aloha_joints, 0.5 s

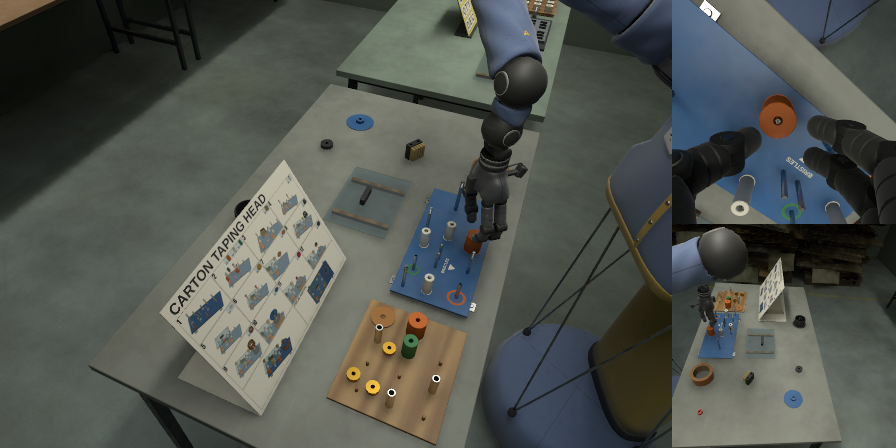R joints 115 22 -113 135 -62 9 93, 489 -20 109, -4 3 -100, -30 95 4, 37, tips 0 -31 176, 15 29 178, -15 29 178. Torso joints 647. Base. Camera 760 756 903, 5 -69 -73, -100 -8 0
[2.012, 0.380, -1.979, 2.360, -1.086, 0.154, 1.624, 0.25, 0.000, -0.031, 0.176, 0.015, 0.029, 0.178, -0.015, 0.029, 0.178, 0.647, 0.000, 0.000, 0.000]

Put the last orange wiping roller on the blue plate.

[2.037, 0.188, -1.945, 2.106, -1.085, 0.272, 1.282, 0.27, 0.000, -0.033, 0.176, 0.015, 0.031, 0.178, -0.015, 0.031, 0.178, 0.646, 0.000, 0.000, 0.000]
